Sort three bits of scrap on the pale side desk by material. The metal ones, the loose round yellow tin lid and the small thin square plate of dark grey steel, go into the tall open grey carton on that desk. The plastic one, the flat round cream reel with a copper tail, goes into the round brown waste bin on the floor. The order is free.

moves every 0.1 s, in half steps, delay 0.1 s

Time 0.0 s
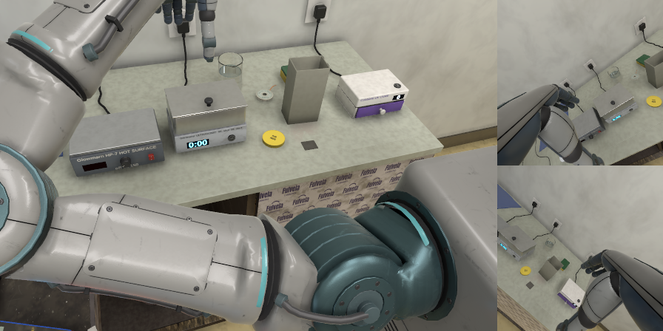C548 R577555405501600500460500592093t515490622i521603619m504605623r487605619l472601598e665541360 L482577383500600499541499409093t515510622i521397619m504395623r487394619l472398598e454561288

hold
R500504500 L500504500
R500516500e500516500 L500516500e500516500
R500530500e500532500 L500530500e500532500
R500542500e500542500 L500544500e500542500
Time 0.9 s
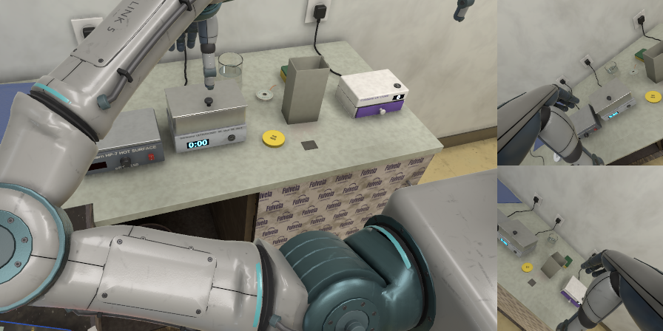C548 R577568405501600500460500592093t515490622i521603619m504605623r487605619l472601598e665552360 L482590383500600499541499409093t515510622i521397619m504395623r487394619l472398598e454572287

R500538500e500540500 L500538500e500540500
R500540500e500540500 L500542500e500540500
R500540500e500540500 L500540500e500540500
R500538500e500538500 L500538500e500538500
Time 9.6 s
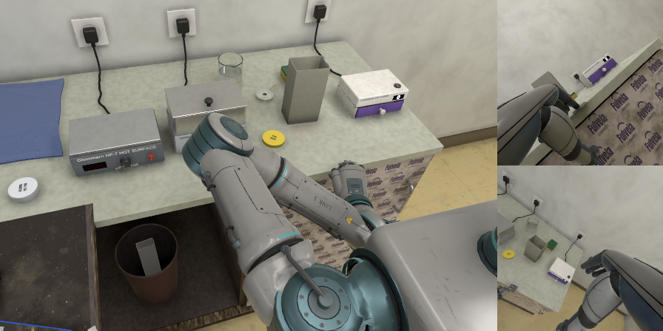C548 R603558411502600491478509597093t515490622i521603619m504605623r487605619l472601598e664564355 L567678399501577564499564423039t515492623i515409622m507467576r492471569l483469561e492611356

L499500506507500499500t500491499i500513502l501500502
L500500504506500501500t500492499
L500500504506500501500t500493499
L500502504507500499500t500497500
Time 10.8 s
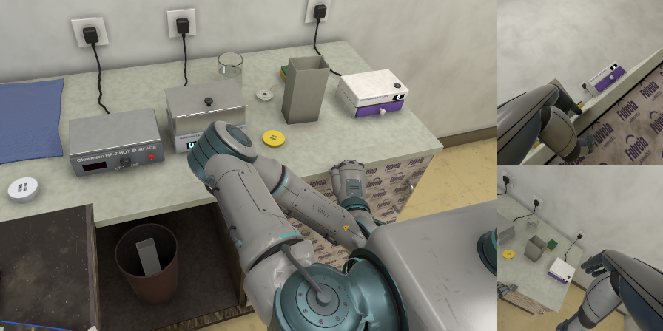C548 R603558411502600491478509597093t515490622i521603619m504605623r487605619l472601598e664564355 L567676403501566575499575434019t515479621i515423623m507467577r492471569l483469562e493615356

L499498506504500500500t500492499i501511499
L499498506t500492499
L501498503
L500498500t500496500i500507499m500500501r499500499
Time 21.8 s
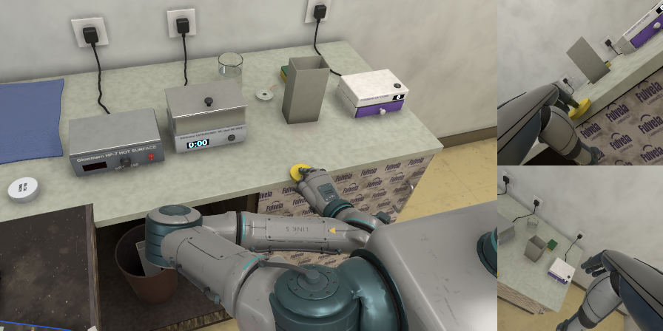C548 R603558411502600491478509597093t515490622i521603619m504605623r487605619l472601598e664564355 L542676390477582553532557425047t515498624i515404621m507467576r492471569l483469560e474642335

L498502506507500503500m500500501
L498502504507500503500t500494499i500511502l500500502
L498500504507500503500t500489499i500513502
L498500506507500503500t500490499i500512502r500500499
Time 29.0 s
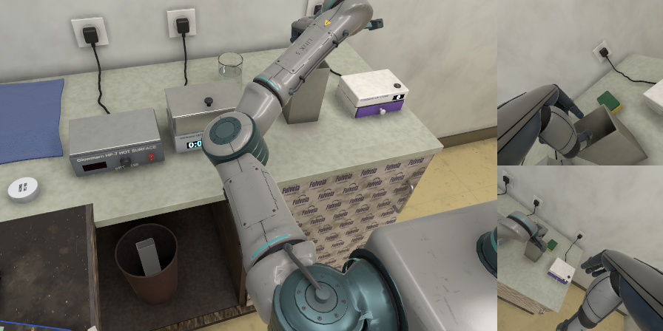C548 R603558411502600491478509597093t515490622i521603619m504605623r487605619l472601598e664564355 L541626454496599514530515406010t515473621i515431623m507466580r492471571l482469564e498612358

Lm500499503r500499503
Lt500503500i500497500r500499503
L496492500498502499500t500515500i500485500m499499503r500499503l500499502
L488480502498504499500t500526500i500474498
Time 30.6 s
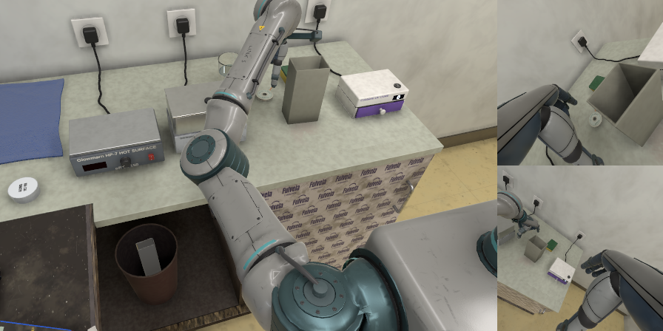C548 R603558411502600491478509597093t515490622i521603619m504605623r487605619l472601598e664564355 L521640457500600500494500400064t515510622i515397619m506464587r492468578l481468570e490619355

L478576515497512501500e507532499
L482570516498510499500e512524503
L485558515498508499500e514516504
L487546514497506501500
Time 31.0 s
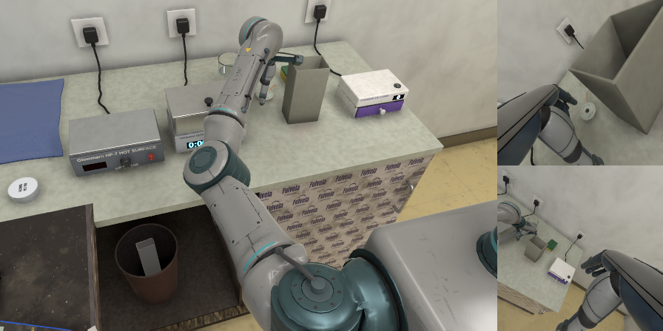C548 R603558411502600491478509597093t515490622i521603619m504605623r487605619l472601598e664564355 L516659460500600497484497401064t515510622i515397619m506464587r492468578l481468570e492626355

L491532511497504501500
L494520508
L496510505500502500500
hold
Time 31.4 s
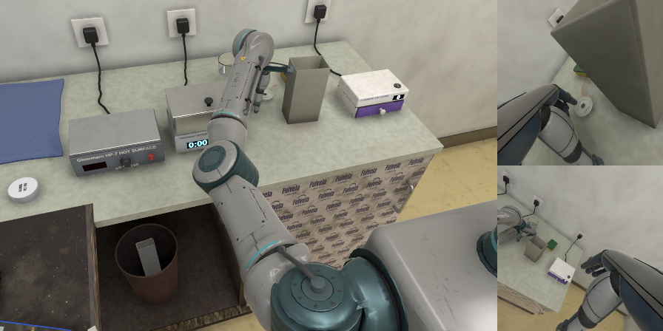C548 R603558411502600491478509597093t515490622i521603619m504605623r487605619l472601598e664564355 L514665462499600495481495402064t515510622i515397619m506464587r492468578l481468570e495626356

hold
hold
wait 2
L502504501
L503508503502502501500
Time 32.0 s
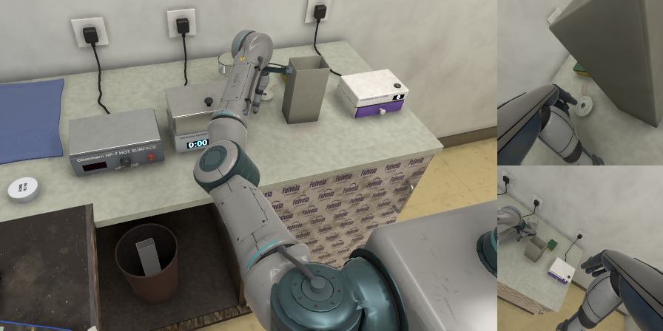C548 R603558411502600491478509597093t515490622i521603619m504605623r487605619l472601598e664564355 L514665462499600495481495402064t515510622i515397619m506464587r492468578l481468570e495626356

L502510505
L502510505500502500500
L503508503500504500500
L503508503
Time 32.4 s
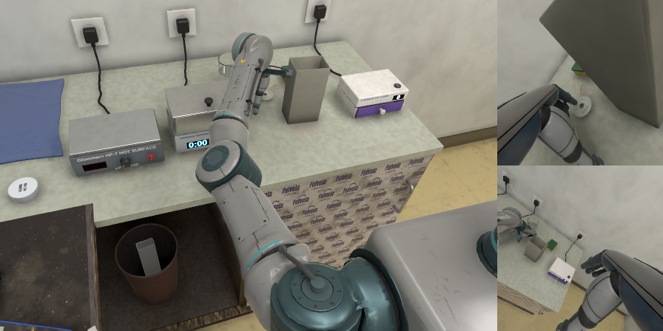C548 R603558411502600491478509597093t515490622i521603619m504605623r487605619l472601598e664564355 L515667463499600496479496402064t515510622i515397619m506464587r492468578l481468570e496626356

L501510503
L500510500
L500512500
L500512500
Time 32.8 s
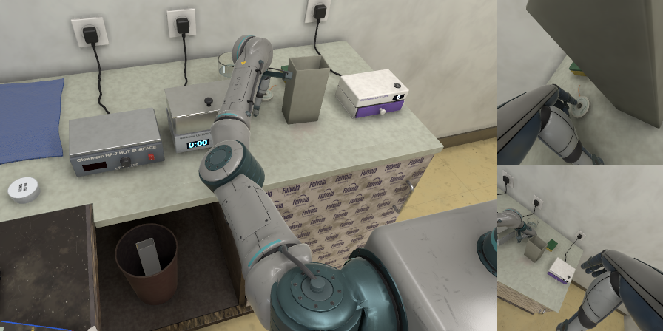C548 R603558411502600491478509597093t515490622i521603619m504605623r487605619l472601598e664564355 L515669463499600496478496403064t515510622i515397619m506464587r492468578l481468570e497626357

L500512500
L500500500
hold
hold
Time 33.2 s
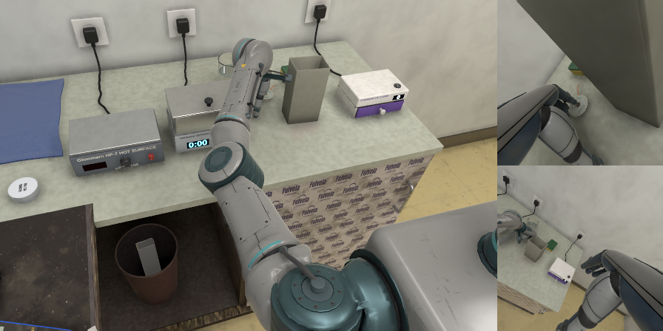C548 R603558411502600491478509597093t515490622i521603619m504605623r487605619l472601598e664564355 L515670463499600497478497402065t515510622i515396618m506464587r492468578l481468570e497626356

Li501501500
hold
Li501502501
L501502498
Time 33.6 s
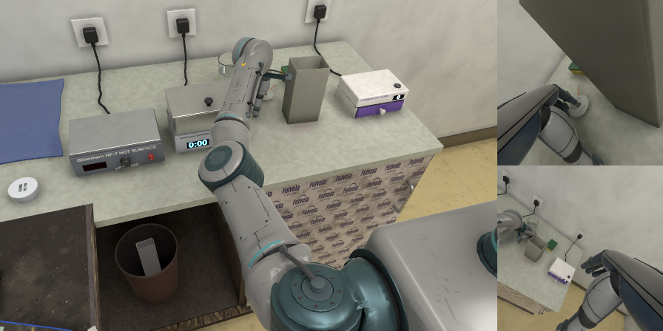C548 R603558411502600491478509597093t515490622i521603619m504605623r487605619l472601598e664564355 L515670463499600496478496402065t515510622i516396618m506464587r492468578l481468570e497626356

L501506487498494499500
L504510476498488499500
L505510469498486499500
L507510464498484499500
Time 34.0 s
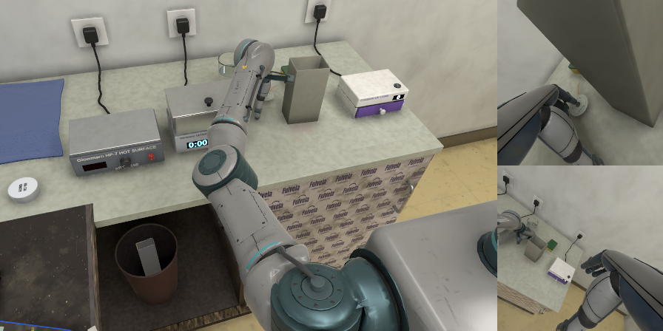C548 R603558411502600491478509597093t515490622i521603619m504605623r487605619l472601598e664564355 L516670461500600496482496402065t515510622i516395618m506464587r492468578l481468570e493628354

L510510461497482501500i500504501e465518474
L512508457497480501500e471520477
L513508451497478501500i500506502
L512508446496478498500
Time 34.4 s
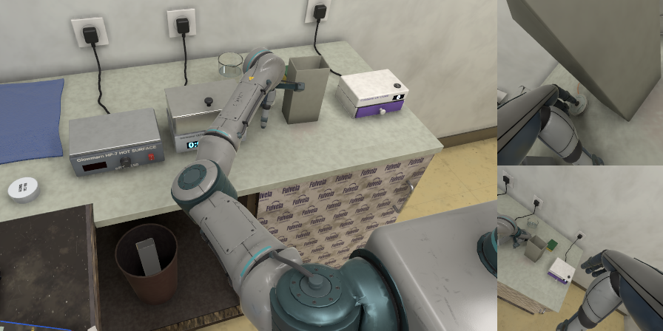C548 R603558411502600491478509597093t515490622i521603619m504605623r487605619l472601598e664564355 L518670453500600497496497400066t515510622i515393617m506464587r492468578l481468570e485632349

L515508441496476498500i500507502
L518508438496476500500i501508503e477512477
L521508437496478500500e481512479
L521508437496478500500e484510482
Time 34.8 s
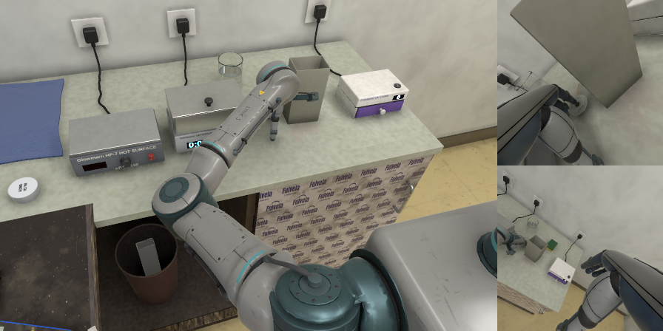C548 R603558411502600491478509597093t515490622i521603619m504605623r487605619l472601598e664564355 L522670439501600498516498401065t515510622i515395618m506464587r492468578l481468570e477635342

L520508439496478500500i501508502e487506486
L521508442494480499500e490506487
L523508442494484498500e493504491
L520508448496486498500i500508502e494504493
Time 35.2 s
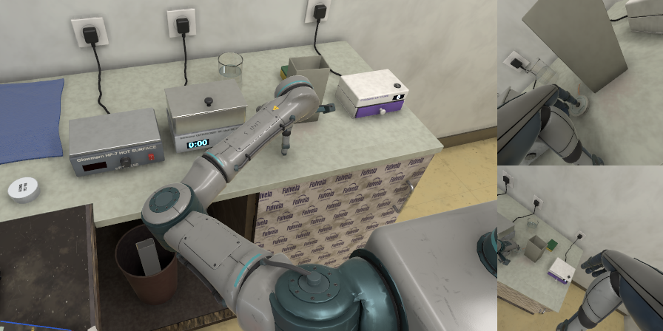C548 R603558411502600491478509597093t515490622i521603619m504605623r487605619l472601598e664564355 L526670427501600498529498404065t515510622i516396618m506464587r492468578l481468570e475636339

L518510453496486500500i500509502e497502497
L517510460494488499500i500510503e501504498
L515508465494490499500i500512503
L514510467494492498500i501513503
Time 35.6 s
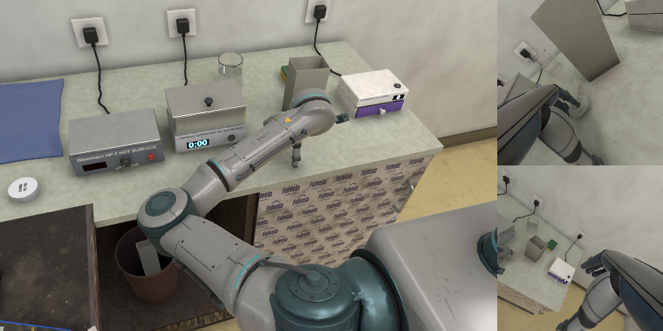C548 R603558411502600491478509597093t515490622i521603619m504605623r487605619l472601598e664564355 L530670418501600498539498408064t515510622i516397618m506464587r492468578l481468570e474636338

L511510470496492498500i501513503
L508510475494494499500
L507512483494496499500
hold
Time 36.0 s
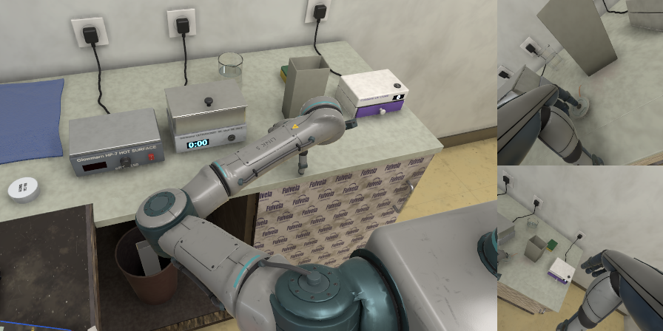C548 R603558411502600491478509597093t515490622i521603619m504605623r487605619l472601598e664564355 L532669411501600498545498411062t515510622i516401619m506464587r492468578l481468570e473636337

hold
hold
hold
L507512488
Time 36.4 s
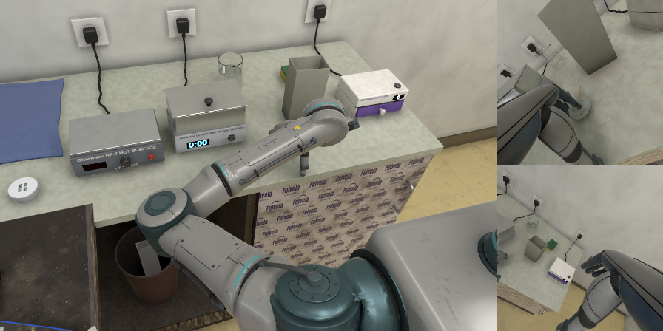C548 R603558410502600491478509597093t515490622i521603619m504605623r487605619l472601598e664564355 L533669411501600499545499411062t515510622i516402620m506464587r492468578l481468570e473636337

L514514478494500498500e501506498
L519516467500500500500e499514493
L522520459507500505500e498516490
L524526454516500509500e500518489
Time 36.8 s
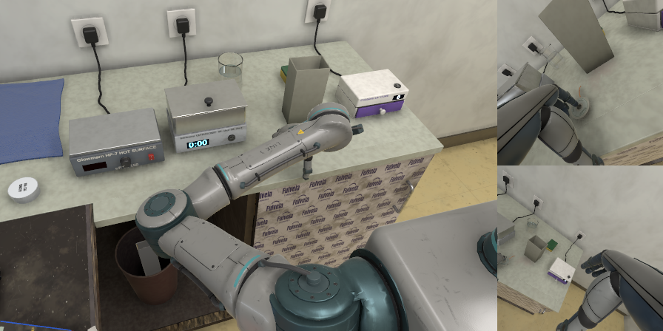C548 R603558411502600491478509597093t515490622i521603619m504605623r487605619l472601598e664564355 L535670406500600502545502411062t515510622i516401620m506464587r492468578l481468570e473638336

L528528451521500511500e502522490
L529528447524502515500e508528492
L529528449524502515500t500498500i501504501e514532493
L526526455525500513500t500493501i500504501m500500499r500501499l501500500
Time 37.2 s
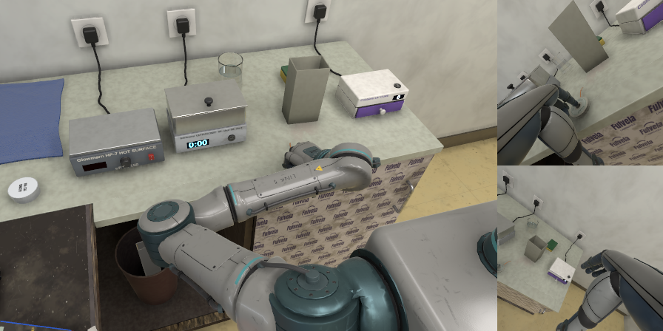C548 R603558411502600491478509597093t515490622i521603619m504605623r487605619l472601598e664564355 L540673398490598520544522413062t515510622i516401619m506464587r492468578l481468570e473641335

L522524459525500513500t500488502i500508503m500502496r500501496l501501496
L516520468525500513500t500485502i500514504m500502496l502501496
L513516475523500512500t500492501i500512503m500502496r500501496l502501496
L507512488516500509500t500491500i500515503m501502496r500501496l502500496
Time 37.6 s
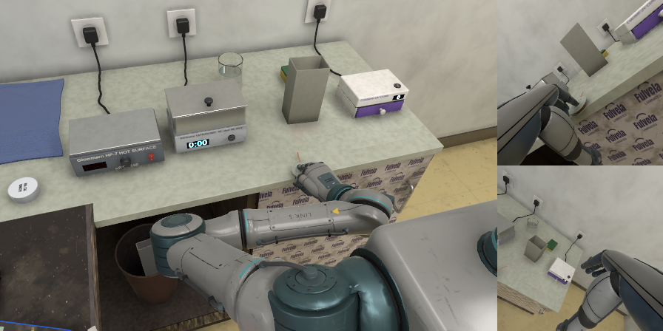C548 R603558411502600491478509597093t515490622i521603619m504605623r487605619l472601598e664564355 L544676390479588542540547421048t515496624i515401620m506466583r492469575l483469567e478650333

L503510499509500504500t500500499i500508502m501502496r500501496l501501496
L500508504507500503500t500502499i501506501m500501496r500501496l501501496
L498508504505500504500i501505501m500500497r500501496l500500498
L498506506505500504500
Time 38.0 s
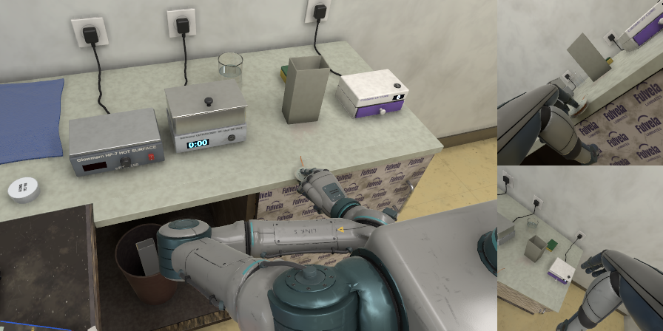C548 R603558411502600491478509597093t515490622i521603619m504605623r487605619l472601598e664564355 L544677389475583550538556426045t515495623i515403620m507468578r492471571l484470562e479650333

L497504507507500503500t500501500m500499498l500499501
L497502507507500503500t500499500i501506502m500499499r499500499
L498502506507500503500t500498500
L498502506507500503500t500497500i500506501
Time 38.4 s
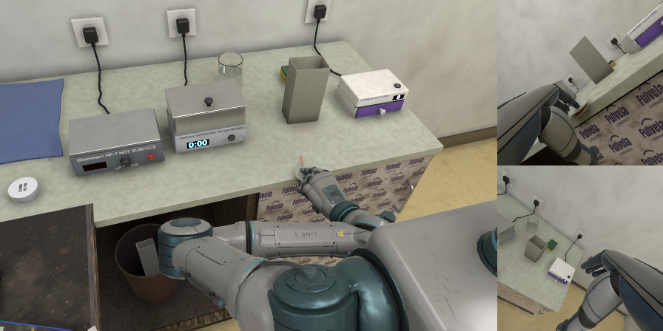C548 R603558411502600491478509597093t515490622i521603619m504605623r487605619l472601598e664564355 L544677390473579554536561429045t515496623i515405621m507467576r492471569l483469561e479650334

L498500506507500505500t500495499i500508501
L498500506507500505500i500507501l501500501
L498500506507500503500
L498500506507500503500t500491499i500512501m500500501
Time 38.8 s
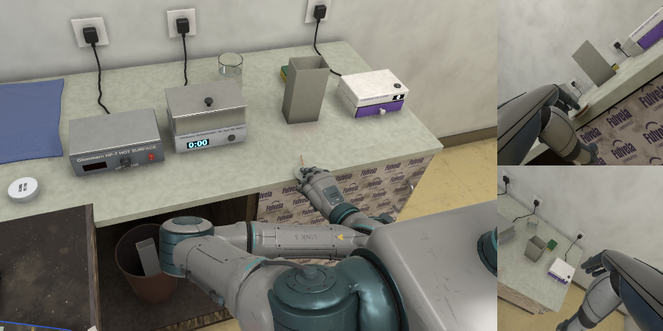C548 R603558411502600491478509597093t515490622i521603619m504605623r487605619l472601598e664564355 L543676392470575559534566433038t515491622i515410622m507466576r492471569l483469561e479650334

L498500506507500503500i500511501
L498500504506500502500
L497500503506500502500t500497500i500508501
L496500505506500502500t500497500i500508501
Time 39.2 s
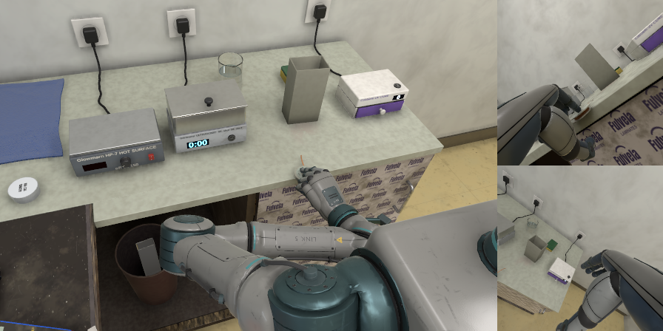C548 R603558411502600491478509597093t515490622i521603619m504605623r487605619l472601598e664564355 L543676393468571563532571437026t515483621i515416623m507466577r492471570l483469561e479649335

L498500506506500502500
L498500506504500502500
L498502506503500503500
L498500506503500503500
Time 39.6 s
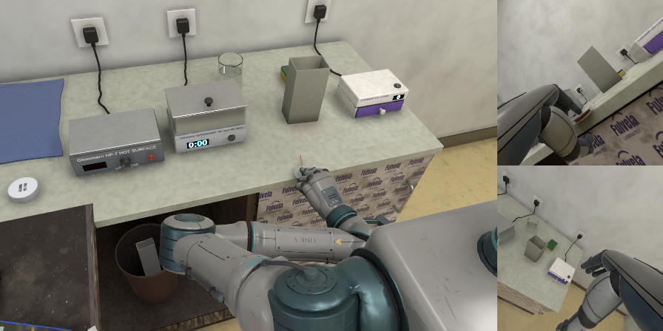C548 R603558411502600491478509597093t515490622i521603619m504605623r487605619l472601598e664564355 L542675394467567566531574440021t515480621i515421623m507466577r492471570l483469561e479649335

L498500506504500502500
L498498506504500502500
L498498504i500502500
L499496502t501493499i501510499
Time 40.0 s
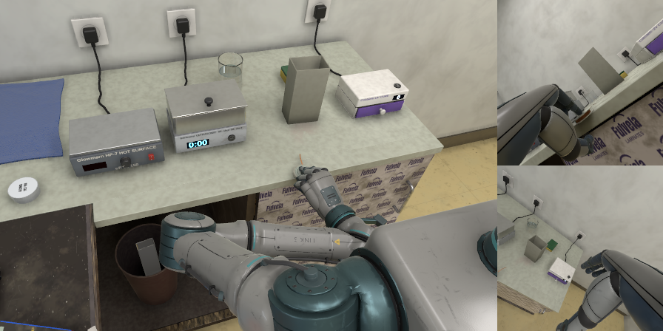C548 R603558411502600491478509597093t515490622i521603619m504605623r487605619l472601598e664564355 L541675395465565568529576442020t515480621i515423623m507466577r492471570l483469561e479648336

L500496500t501491499i501510499l501500502
L501496498t500491499i500509499r500499500
L501496498i500506499m500500501
L501496498
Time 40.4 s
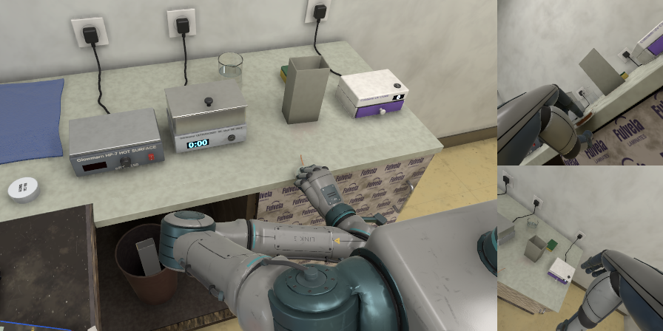C548 R603558411502600491478509597093t515490622i521603619m504605623r487605619l472601598e664564355 L541674395465565568529576442009t516472620i516430623m507466577r492471570l483469562e479648336

L501496498t500498500i501505499r500500499
L501496498
L500494500t500498500i500503500
L500494500
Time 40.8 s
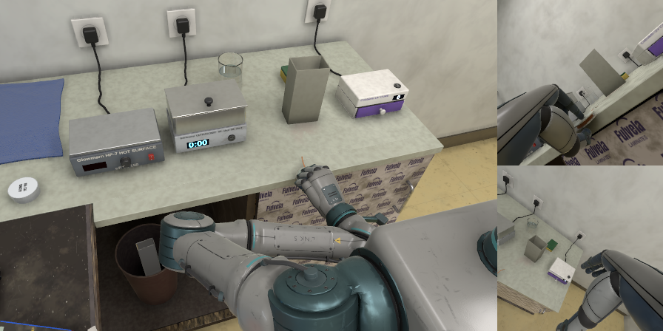C548 R603558411502600491478509597093t515490622i521603619m504605623r487605619l472601598e664564355 L541673395465565568529576442004t516469620i516434622m507466578r492470571l483469563e479648336

L500496500t500498500i500503500
L501496498t500496499i500505499m500500499r500500498
L501494498t499500502i499498501m499497509r499499507l499498508
Lt499500502i499497501
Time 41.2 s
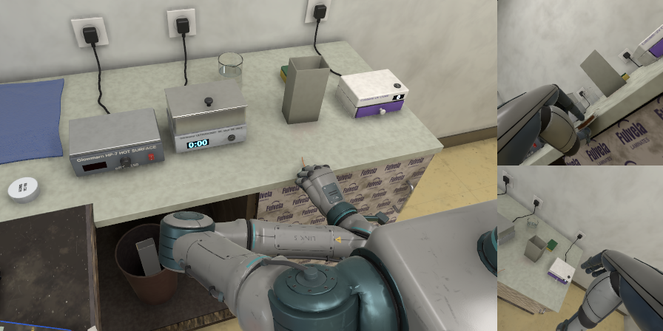C548 R603558411502600491478509597093t515490622i521603619m504605623r487605619l472601598e664564355 L542671395465565568529576442000t516467620i516438622m507466578r492470571l483469563e479648336

L500496500t499499502i499492501
Lt500496500m500499502r500499501
Lt500495500
Lt500495500i500499500
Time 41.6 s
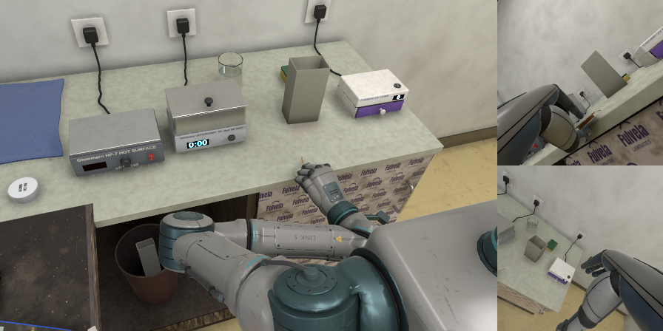C548 R603558411502600491478509597093t515490622i521603619m504605623r487605619l472601598e664564355 L542671394465565568529576442003t515465622i515431623m506464587r491469578l482468570e479648336

Lt500496500
Lt500496500
Lt500496500
Lt500496500
